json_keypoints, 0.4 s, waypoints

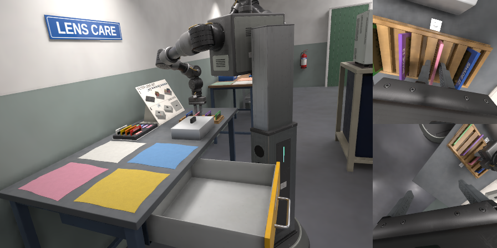R 463 -173 1125, 0 0 -100, 1 100 0, 110. L 454 61 884, 0 0 -100, 82 57 0, 22. Base. Camera -895 945 1288, 83 -48 -28, -52 -85 -10
{"right": {"points": [462.8, -172.4, 1244.8, 462.3, -238.0, 1125.1, 463.4, -108.0, 1124.5]}, "left": {"points": [454.7, 60.8, 1003.7, 471.5, 72.6, 883.6, 437.1, 48.4, 883.7]}, "base": [0.0, 0.0, 0.000]}

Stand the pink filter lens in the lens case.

{"right": {"points": [462.7, -171.8, 1245.1, 462.2, -237.4, 1125.4, 463.2, -107.4, 1124.8]}, "left": {"points": [454.7, 61.7, 1003.5, 462.7, 67.2, 883.4, 446.2, 55.6, 883.5]}}
